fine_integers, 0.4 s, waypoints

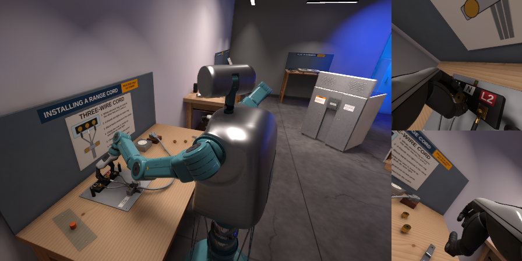R 376 -498 131, 64 2 -76, 76 -16 64, 18, tips 17 23 106, 17 70 108, 6 44 75. L 617 187 49, 0 0 -100, -32 -95 0, 23, tips 15 -24 124, 24 -62 126, 7 -63 126. Base. Camera -133 673 723, 39 -80 -45, -89 -45 4
37589,-49847,13106,19727,16956,7362,1846,1669,2335,10617,1684,6997,10780,640,4364,7451,61653,18695,4890,30985,-5170,-68,2316,1518,-2424,12417,2388,-6203,12572,651,-6277,12585,0,0,0

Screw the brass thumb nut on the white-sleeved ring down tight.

37560,-49785,13196,19722,16958,7371,1853,1666,2345,10614,1615,7082,10752,641,4366,7463,61611,18700,4856,30970,-5205,-113,16,1969,-6371,10789,2080,-4369,11764,550,-4485,11601,19,3,-4
